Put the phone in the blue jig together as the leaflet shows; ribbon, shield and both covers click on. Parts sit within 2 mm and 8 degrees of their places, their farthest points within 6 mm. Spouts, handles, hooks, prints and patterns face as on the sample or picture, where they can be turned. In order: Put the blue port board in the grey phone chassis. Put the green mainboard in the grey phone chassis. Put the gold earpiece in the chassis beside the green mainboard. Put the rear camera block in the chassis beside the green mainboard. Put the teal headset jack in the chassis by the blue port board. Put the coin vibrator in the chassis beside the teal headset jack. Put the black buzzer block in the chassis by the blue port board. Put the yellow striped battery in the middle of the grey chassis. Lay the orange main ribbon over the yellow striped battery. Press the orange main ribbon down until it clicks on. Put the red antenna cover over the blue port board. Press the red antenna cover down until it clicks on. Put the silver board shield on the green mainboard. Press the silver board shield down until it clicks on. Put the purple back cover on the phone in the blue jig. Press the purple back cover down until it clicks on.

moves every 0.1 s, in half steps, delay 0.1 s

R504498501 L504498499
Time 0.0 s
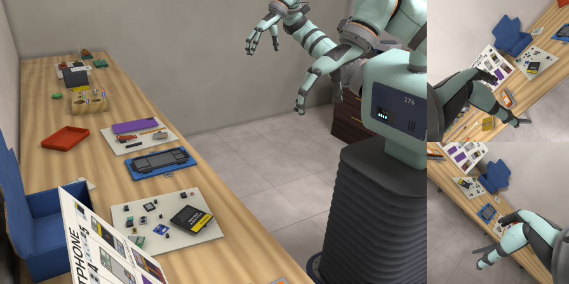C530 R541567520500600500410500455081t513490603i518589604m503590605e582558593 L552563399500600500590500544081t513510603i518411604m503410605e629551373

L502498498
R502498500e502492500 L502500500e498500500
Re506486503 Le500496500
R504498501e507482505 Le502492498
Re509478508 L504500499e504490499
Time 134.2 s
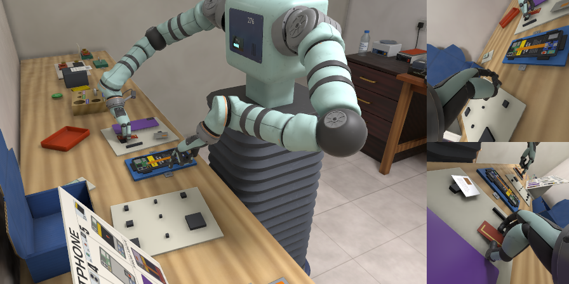C530 R423644516500600499543499410014t514520590i514557591m506536560e445572593 L484627441500600500600500497000t527434580i525408602m505466554e560573388

hold
Rm500500497
R503488499500502500500i501496499m500500497
R508470497
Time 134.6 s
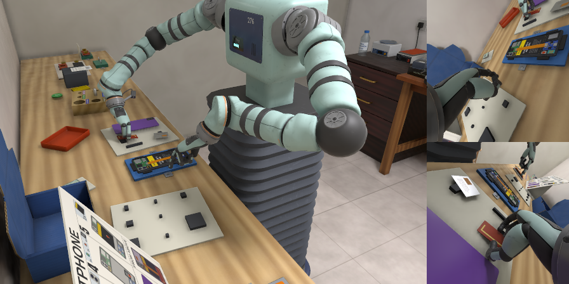C530 R423643516500600499543499410014t514520591i514557591m506536556e445572593 L484627441500600500600500497000t527434580i525408602m505466554e560573388

R522458487500514500500e493468514
R547460472502534501500e493464519
R563472462502550501500e496474516
R572484458500558500500e503496508 L503498499
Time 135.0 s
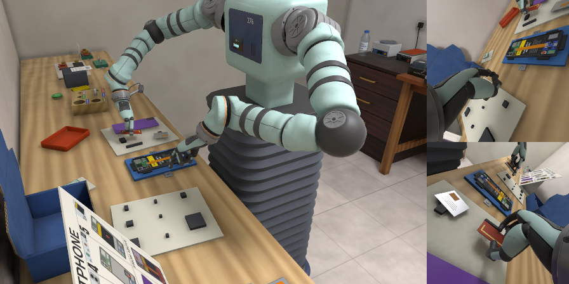C530 R429636511499600501527501404014t514521590i515557592m506536555e443566596 L484628441500600500600500497000t527434580i525408602m505466554e560573388

R573492456498562499500
R568496458498564499500
R563498460498564499500
R560498461497564501500
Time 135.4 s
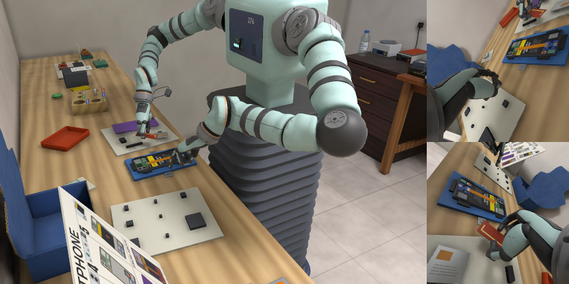C530 R445635502500600501481501402014t514521590i515557592m506536555e446572597 L484628441500600500600500497000t527434580i525408602m505466554e560573388

R559498462499566502500
R560498461499566502500
R563498460499562502500
R564500461502560501500
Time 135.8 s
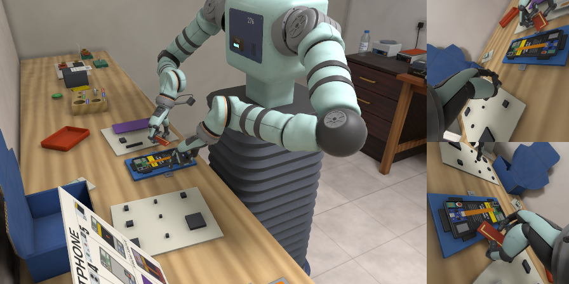C530 R458635493500600499437500422014t514521590i515557592m506536555e456593587 L484628441500600500600500497000t527434580i525408602m505466554e560573388

R561502463502552501500
R556508468502542501500
R543514477502530501500
R527520487500518500500
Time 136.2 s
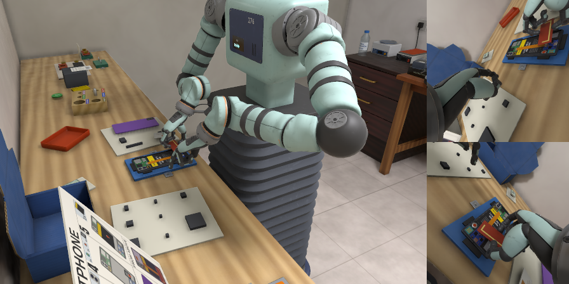C530 R470636485501600500414500450014t514521590i515557592m506536555e476611570 L484628441500600500600500497000t527434580i525408602m505466554e560573388

R513518496500510500500
R504508500
hold
hold
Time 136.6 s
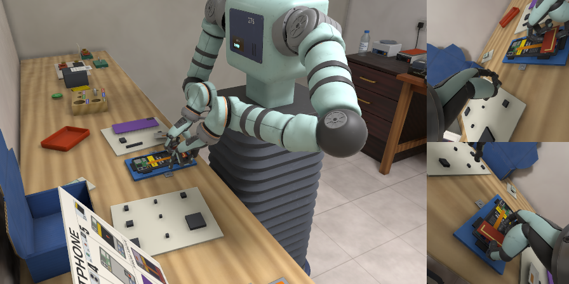C530 R472639484500600500410500456014t514521590i515557592m506536555e482614566 L484628441500600500600500497000t527434580i525408602m505466554e560573388

hold
hold
hold
hold
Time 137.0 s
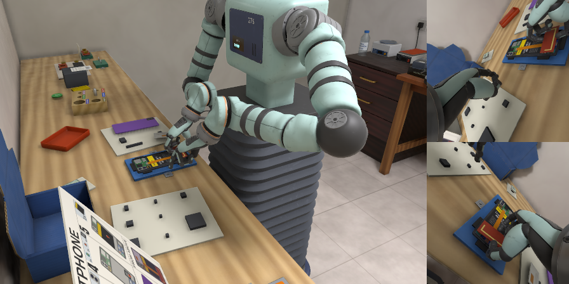C530 R472639484500600500410500455014t514521590i515557592m506536555e482614566 L484628441500600500600500497000t527434580i525408602m505466554e560573388

hold
hold
R500498504e490496502
Re489496504
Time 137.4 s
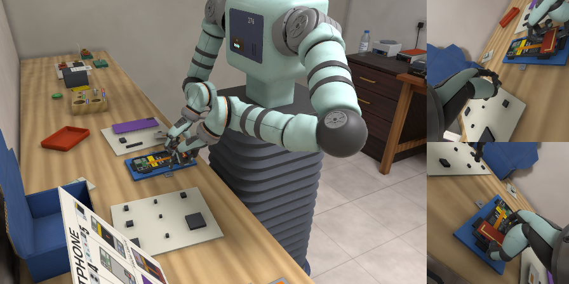C530 R472639484500600500410500455014t514521590i515557592m506536555e482614566 L484628441500600500600500497000t527434580i525408602m505466554e560573388

hold
hold
R499500506488502496500
R500502509479504492500
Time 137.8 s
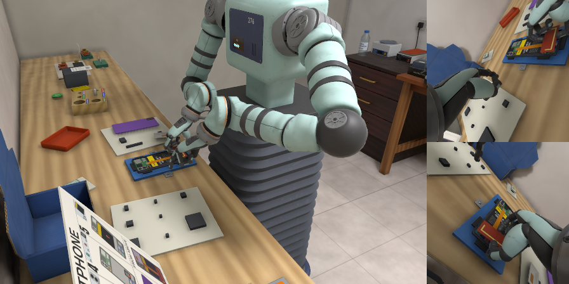C530 R472639484501600499410500456014t514521590i515557592m506536555e481613567 L484628441500600500600500497000t527434580i525408602m505466554e560573388

R500504509482504491500
R499506506487502494500
hold
hold
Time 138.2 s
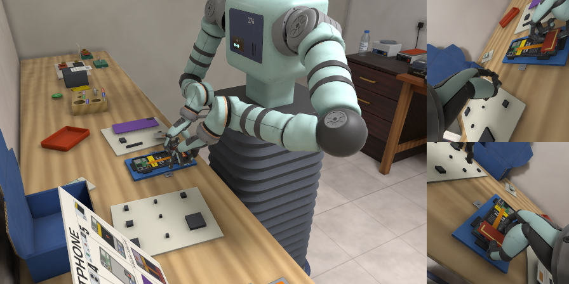C530 R472641485506599487409500458014t514521590i515557592m506536555e478612573 L484628441500600500600500497000t527434580i525408602m505466554e560573388

hold
hold
hold
hold
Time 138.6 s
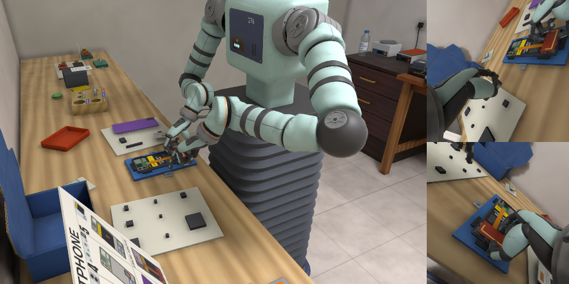C530 R472641485506599487409500458014t514521590i515557592m506536555e478611574 L484628441500600500600500497000t527434580i525408602m505466554e560573388

hold
R503500499500502500500
R503502499502502501500
hold
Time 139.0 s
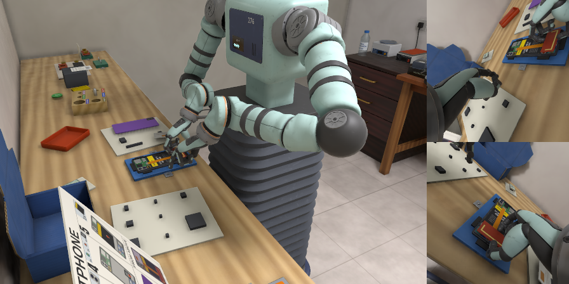C530 R472641485506599487409500458014t514521590i515557592m506536555e478612573 L484628441500600500600500497000t527434580i525408602m505466554e560573388

R502498501t500502500m500501500
Rt500501500i500499500
Rt500499500i500501500m500499500
Rt500498500i500502500m500499500
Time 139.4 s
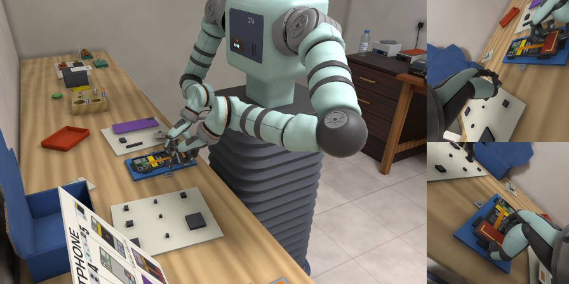C530 R472642484505599488409500458014t514520591i515557592m506537555e479612573 L484628441500600500600500497000t527434580i525408602m505466554e560573388

Rt500497500i500503500
Rt500497500i500503500
Ri500503500
Ri499502500m500500503
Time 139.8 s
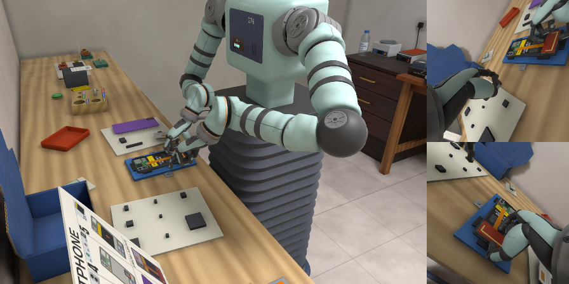C530 R472642484505599488409500458018t514517591i515560592m506536555e479612573 L484628441500600500600500497000t527434580i525408602m505466554e560573388

Rm500500505
Rm500500505
Rm500501505
hold
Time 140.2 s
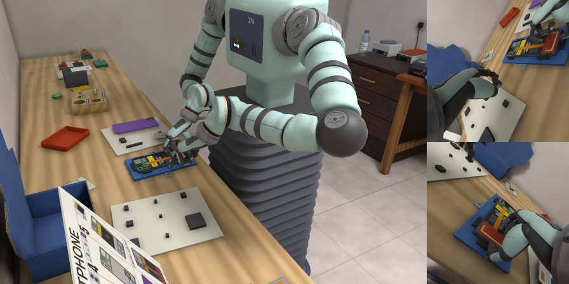C530 R472642484505599488409500458019t514517591i514561592m506536559e479612573 L484628441500600500600500497000t527434580i525408602m505466554e560573388

hold
R498480508
R492462516500494500500
R484464532502476501500e453472537
